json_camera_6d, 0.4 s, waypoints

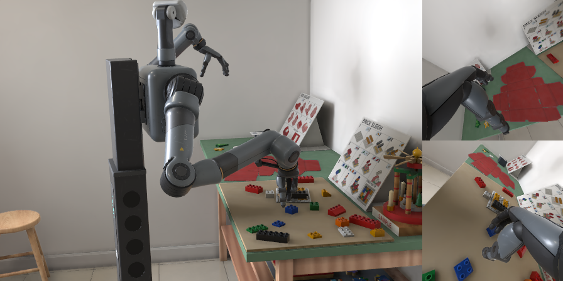R 246 199 1695, 3 98 21, 25 -21 95, 46, tips 17 15 123, 26 78 124, 6 78 124, -13 40 67. L 15 -309 2333, 3 98 21, -96 9 -26, 96, tips 17 13 122, 29 -106 123, 6 -107 125, -18 -107 121. Base. Camera 629, -3 -98 -21
{"right": {"position": [0.246, 0.199, 1.695], "rotation": [-0.969, -0.025, 0.247, 0.246, -0.207, 0.947], "gripper": 0.046, "thumb": [0.017, 0.015, 0.123], "index": [0.026, 0.078, 0.124], "middle": [0.006, 0.078, 0.124], "ring": [-0.013, 0.040, 0.067]}, "left": {"position": [0.015, -0.309, 2.333], "rotation": [0.272, 0.190, -0.943, -0.962, 0.085, -0.260], "gripper": 0.096, "thumb": [0.017, 0.013, 0.122], "index": [0.029, -0.106, 0.123], "middle": [0.006, -0.107, 0.125], "ring": [-0.018, -0.107, 0.121]}, "base": [0.000, 0.000, 0.000]}

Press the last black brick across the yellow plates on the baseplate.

{"right": {"position": [0.197, 0.234, 1.549], "rotation": [-0.941, -0.040, 0.335, 0.336, -0.197, 0.921], "gripper": 0.046, "thumb": [0.017, 0.015, 0.123], "index": [0.026, 0.078, 0.124], "middle": [0.006, 0.078, 0.124], "ring": [-0.013, 0.040, 0.066]}, "left": {"position": [0.015, -0.310, 2.332], "rotation": [0.272, 0.191, -0.943, -0.962, 0.086, -0.260], "gripper": 0.096, "thumb": [0.017, 0.013, 0.122], "index": [0.029, -0.106, 0.123], "middle": [0.006, -0.107, 0.125], "ring": [-0.018, -0.107, 0.121]}, "base": [0.000, 0.000, 0.000]}
